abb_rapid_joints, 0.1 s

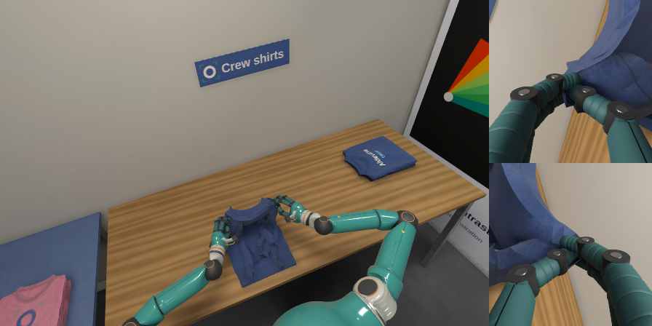R joints 88 85 -51 137 17 -48 102, 579 -123 245, 88 46 -14, 28 -25 93, 0, tips 0 -1 145, 12 -3 145, -12 9 149. L joints 92 83 -55 136 -164 49 -77, 580 110 246, 88 -46 -14, -28 -25 -93, 0, tips 0 3 145, 12 2 145, -12 -8 149. Torso joints 361. Base. Camera -124 170 1185, 72 -18 -67, -34 -93 -11
T_ROB_R: MoveAbsJ [88.4,84.7,-51.3,136.7,17.2,-47.6,101.5], vmax, fine, tool0;
T_ROB_R: g_MoveTo 0.0;
T_ROB_R: Set_thumb [0.0,-0.6,144.7];
T_ROB_R: Set_index [11.5,-2.8,145.2];
T_ROB_R: Set_middle [-11.5,9.1,148.6];
T_ROB_L: MoveAbsJ [92.0,82.7,-54.7,136.4,-163.6,49.2,-77.4], vmax, fine, tool0;
T_ROB_L: g_MoveTo 0.0;
T_ROB_L: Set_thumb [0.0,2.9,145.4];
T_ROB_L: Set_index [11.5,2.1,145.5];
T_ROB_L: Set_middle [-11.5,-8.5,148.7];
Set_torso [361.2];
Set_base [0.0,0.0,0.0];

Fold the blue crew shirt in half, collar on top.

T_ROB_R: MoveAbsJ [85.7,84.2,-50.5,137.3,11.3,-47.6,103.2], vmax, fine, tool0;
T_ROB_R: Set_thumb [0.0,13.4,136.7];
T_ROB_R: Set_index [11.5,-11.4,140.6];
T_ROB_R: Set_middle [-11.5,-8.6,140.0];
T_ROB_L: MoveAbsJ [76.8,75.5,-37.7,136.2,-163.6,51.4,-88.9], vmax, fine, tool0;
T_ROB_L: Set_thumb [0.0,-13.5,136.9];
T_ROB_L: Set_index [11.5,12.6,140.0];
T_ROB_L: Set_middle [-11.5,9.5,140.7];
Set_torso [360.3];
